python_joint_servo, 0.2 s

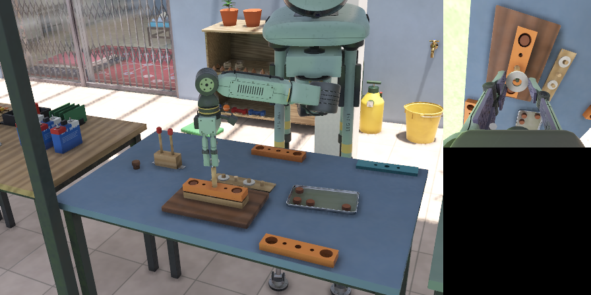R joints -13 110 79 86 -110 -102 12, 674 -289 177, 0 0 -100, -100 -3 0, 40. Torso joints 589. Base. Camera 1984 62 826, -88 -22 -42, -21 98 -6
arm.servo_j([-0.233, 1.924, 1.382, 1.499, -1.919, -1.775, 0.204])
arm.gripper.move(0.040)
torso.move(0.589)
base.move(0.000, 0.000, 0.000)

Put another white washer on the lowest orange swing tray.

arm.servo_j([-0.241, 1.895, 1.395, 1.530, -1.894, -1.752, 0.191])
arm.gripper.move(0.036)
